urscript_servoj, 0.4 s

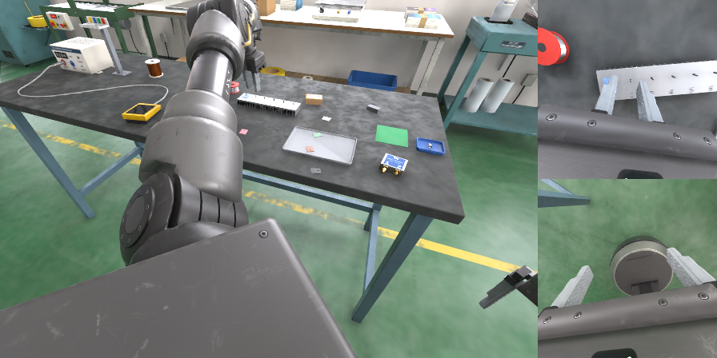R joints 119 -4 -109 98 -65 26 -167, 456 25 820, 0 0 -100, 0 -100 0, 110. L joints -45 120 -23 33 -23 65 -59, 384 895 864, 19 12 -97, 44 -90 -2, 29. Torso joints 515. Camera 84 77 1218, 30 68 -67, 92 -40 0
servoj([2.0735, -0.0717, -1.8951, 1.7134, -1.1405, 0.4461, -2.9121]) # right
rq_move(0) # right
servoj([-0.7867, 2.0955, -0.4088, 0.5846, -0.4037, 1.1351, -1.0356]) # left
rq_move(187) # left
set_torso([0.515])

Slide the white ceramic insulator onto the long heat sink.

servoj([2.0733, -0.0728, -1.8956, 1.7116, -1.1405, 0.4469, -2.9131]) # right
servoj([-0.7402, 2.2258, -0.4165, 0.7784, -0.2818, 1.1530, -1.2355]) # left
